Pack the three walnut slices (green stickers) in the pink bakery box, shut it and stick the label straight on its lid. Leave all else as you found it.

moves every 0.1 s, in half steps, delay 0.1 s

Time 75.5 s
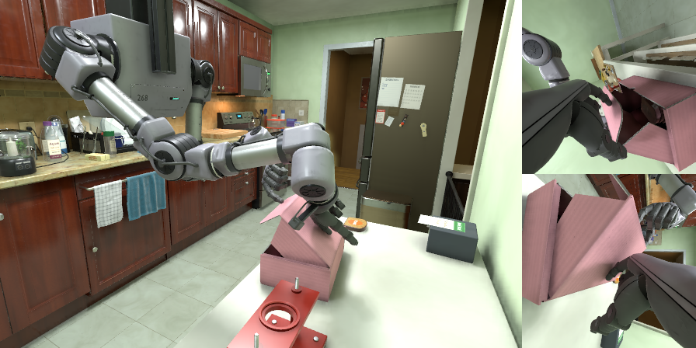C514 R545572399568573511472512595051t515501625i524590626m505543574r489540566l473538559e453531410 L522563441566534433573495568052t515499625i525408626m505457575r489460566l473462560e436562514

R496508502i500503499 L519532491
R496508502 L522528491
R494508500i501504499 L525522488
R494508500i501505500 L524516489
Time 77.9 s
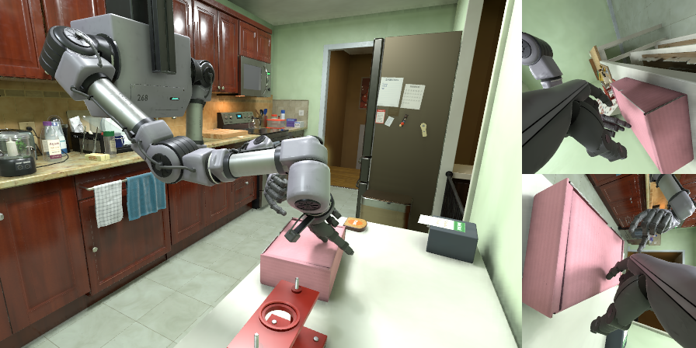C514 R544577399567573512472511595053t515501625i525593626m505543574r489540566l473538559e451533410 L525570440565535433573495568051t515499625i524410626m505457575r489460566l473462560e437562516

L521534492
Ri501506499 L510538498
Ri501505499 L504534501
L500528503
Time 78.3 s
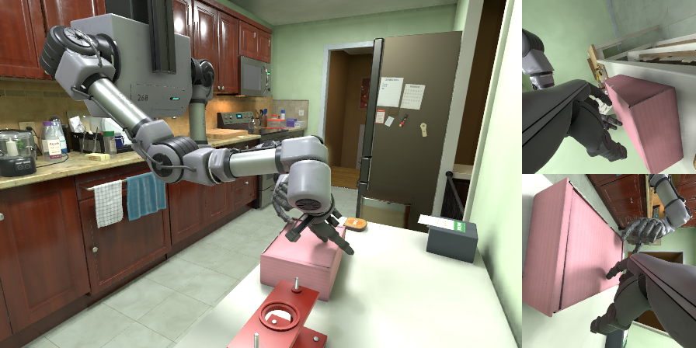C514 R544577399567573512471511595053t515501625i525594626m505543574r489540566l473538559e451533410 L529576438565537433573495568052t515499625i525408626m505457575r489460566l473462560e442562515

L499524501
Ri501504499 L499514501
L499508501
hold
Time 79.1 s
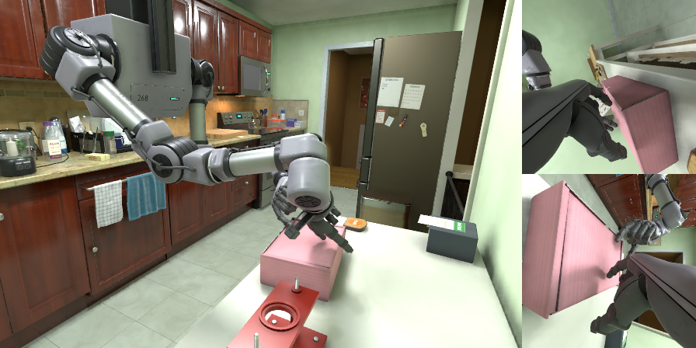C514 R543573400567573511471511595054t515501625i525596625m505543574r489540566l473538559e451534411 L529575438565537434573496569052t515499625i525408626m505457575r489460566l473462560e443562515

R464422477503510494500i500496501 L539416511483478528500
R434432463504516490500 L553426516475470539500
R409440454507520487500i500497500 L564436522471464546500
R396444447509522484500 L569444523466460551500
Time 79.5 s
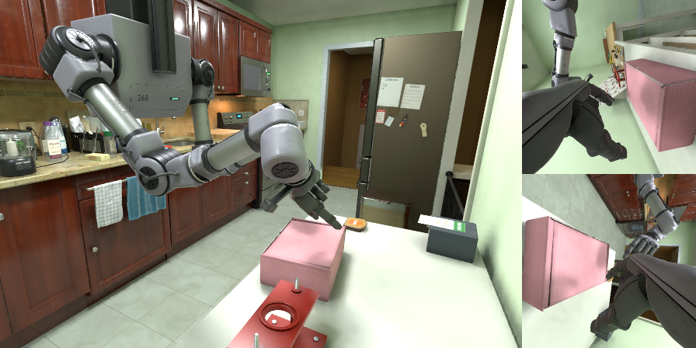C514 R530558392573568505483510598052t515501625i525592626m505543574r489540566l473538559e438544408 L540558442567546441553527580052t515499625i525408626m505457575r489460566l473462560e452562520

R399446447509522484500 L570454522466460551500
R396444447508524486500 L572462523466458551500
R402446450508522486500 L569472523468458549500
R403448451509520484500 L570484524466458551500
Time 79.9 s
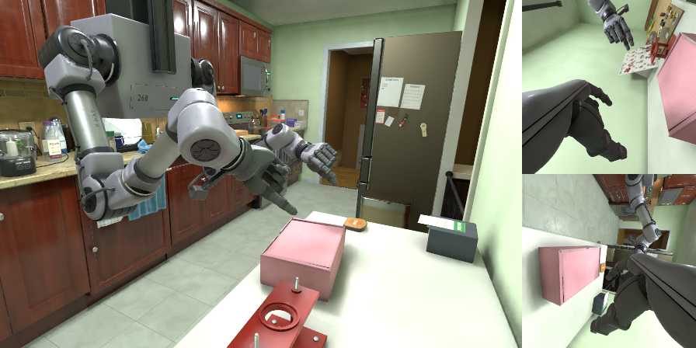C514 R510547382580560496500507600052t515501625i525591626m505543574r489540566l473538559e418552398 L554551447564556447516557581052t515499625i525408626m505457575r489460566l473462560e458561522

R412452456508518486500 L572492523468460549500
R432462467507514490500 L570498522471460549500
R455474478507510493500 L567500522471462546500
R478486488 L554502518476468538500
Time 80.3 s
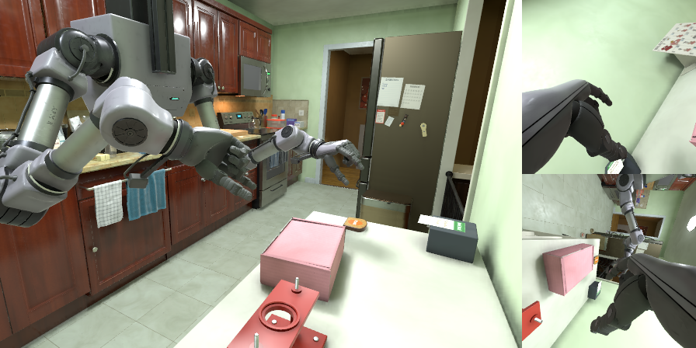C514 R493537374583554488513501599052t515501625i525591626m505543574r489540566l473538559e386546377 L569549452555567450469572562052t515499625i525408626m505457575r489460566l473462560e465559520

L534504513485478525500
L519502506493488513500
hold
L500502500500498500500
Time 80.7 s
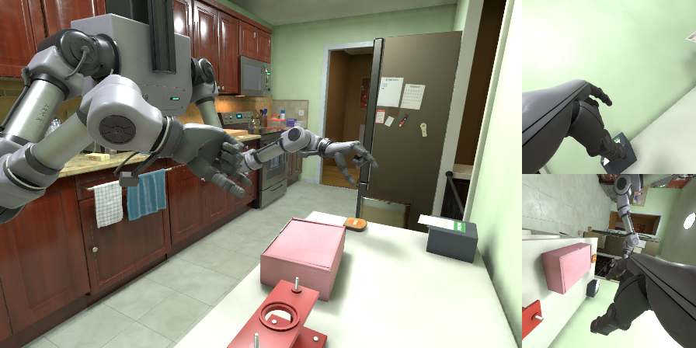C514 R492536373584553488514500599052t515501625i525591626m505543574r489540566l473538559e379542372 L576549454550571450450571550052t515499625i525408626m505457575r489460566l473462560e468558517

hold
hold
L500502500
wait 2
L500502500
hold
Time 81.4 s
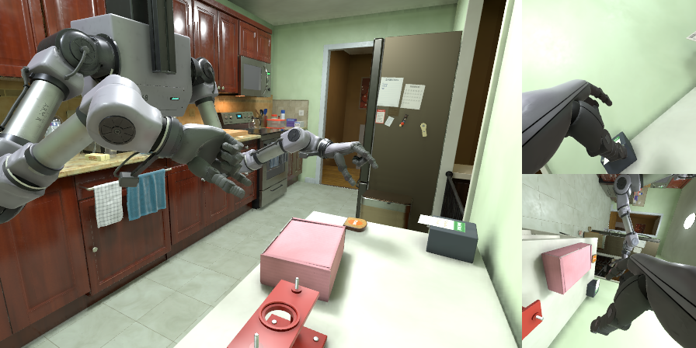C514 R492536373584553488514500599052t515501625i525591626m505543574r489540566l473538559e379542372 L576550454551570450450571549052t515499625i525408626m505457575r489460566l473462560e468558517

hold
hold
B504499503
B514495511
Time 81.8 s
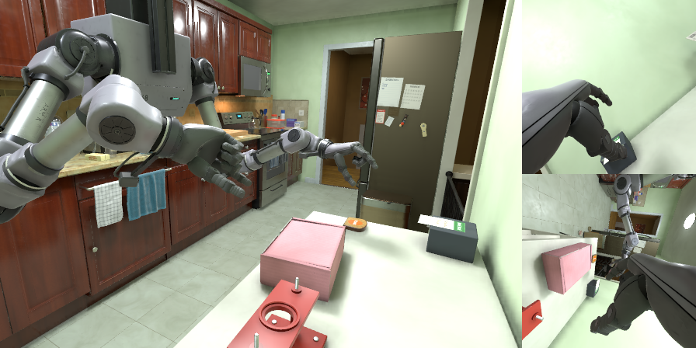C514 R492536373584553489514500599052t515501625i525591626m505543574r489540566l473538559e380542372 L576550454551571450449571549052t515499625i525408626m505457575r489460566l473462560e468558517

R503498497 L501498499 B528490521
B541486530
B549484536
B552483539
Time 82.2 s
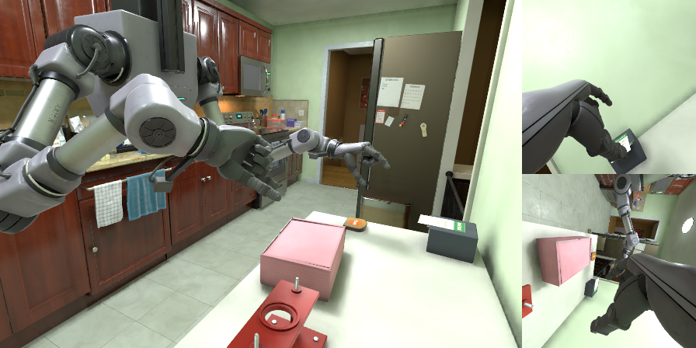C514 R509536369585553494507500600052t515501625i525591626m505543574r489540566l473538559e394542362 L587550456554570454446571545052t515499625i525408626m505457575r489460566l473462560e474558512

B548484536
R497502503500500500500 B541486531
B527490521
B513495510
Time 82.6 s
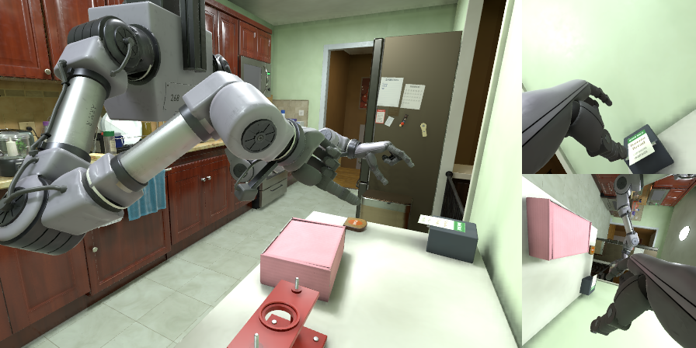C514 R537536365585553504496500600052t515501625i525591626m505543574r489540566l473538559e426542344 L605549460559570460442571539052t515499625i525408626m505457575r489460566l473462560e487558503

R496502502
hold
hold
hold
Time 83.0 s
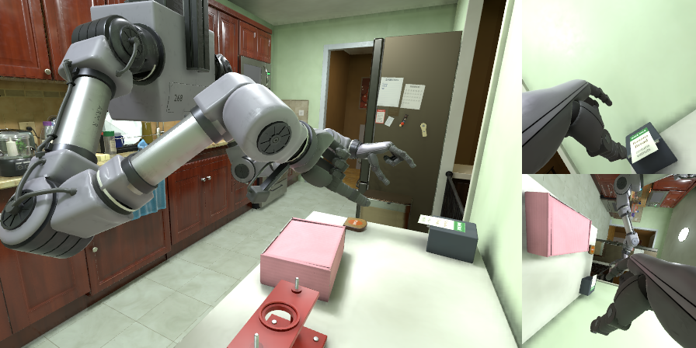C514 R537536365585553504496500600052t515501625i525591626m505543574r489540566l473538559e427542344 L605550460559570460441571539052t515499625i525408626m505457575r489460566l473462560e487558503

hold
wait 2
Lt500502500i500497500m500499507
Lt500507500i501493500m500493527
Lt501510499i501488499m500467546
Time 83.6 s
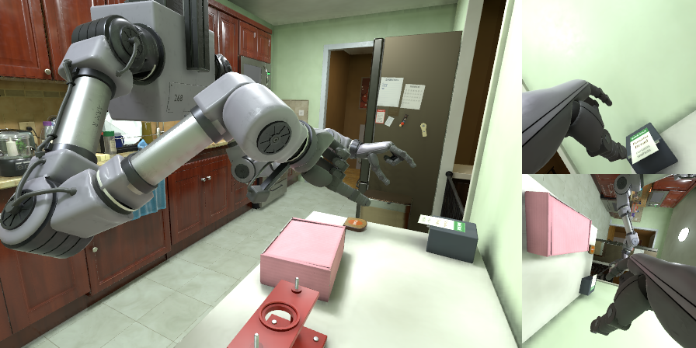C514 R537536365585553504496500600052t515501625i525591626m505543574r489540566l473538559e427542344 L605550460559570460442571539052t515499625i525408626m505457576r489460566l473462560e487558503

Lt501509499i501492499m500443542
Lt501507498m500444523
Lt500504499i500497499m500465505
hold
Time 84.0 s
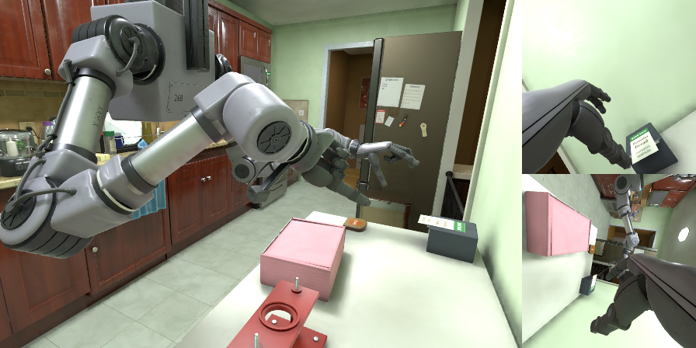C514 R538536365585553504496500600052t515501625i525591626m505543574r489540566l473538559e427542344 L605550460559570460442571539096t515512623i526397625m505401626r489460566l473462560e487558503

Lm500496500
hold
L501508499t500496501i499506501m500503500
L506526497t500493501i499510501m500508500
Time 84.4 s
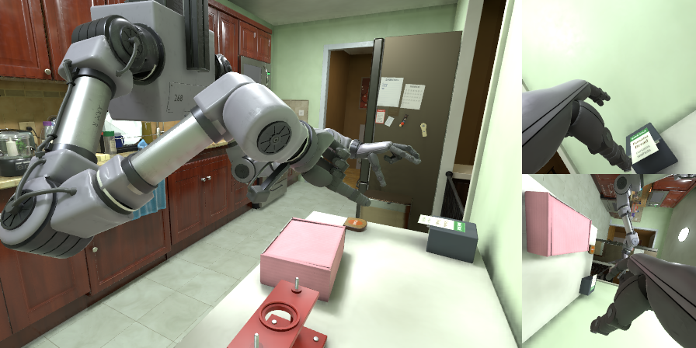C514 R538536365585553504496500600052t515501625i525591626m505543574r489540566l473538559e427542344 L605550460559570460442571539096t515512623i526394624m505393625r489460566l473462560e487558502

L510550495t500490501i499512501m500511500
L517576494t500489500i499511500m500511500
L519590491t500489500i499510500m500511500
L521596489t500489500i499510500m500511500
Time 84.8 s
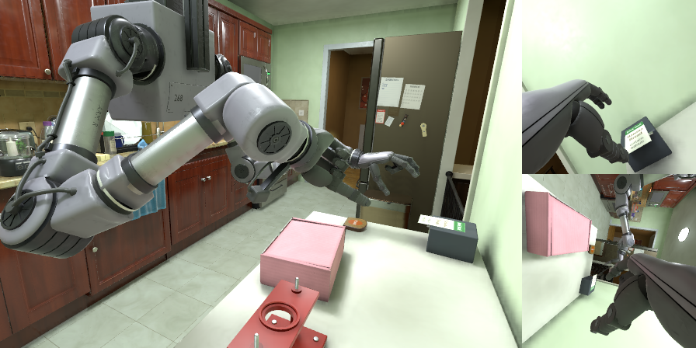C514 R537536365585553504496500600052t515501625i525591626m505543574r489540566l473538559e427542344 L608563459559570460441571539078t515500624i525409625m505406625r489460566l473462560e488558502

L519582491t500489500i499511500m500511500
L514562494t500494500i500505500m500511500
L508538497t500495500i500505500m500505500
L504518498501500501500t500496500m500504500
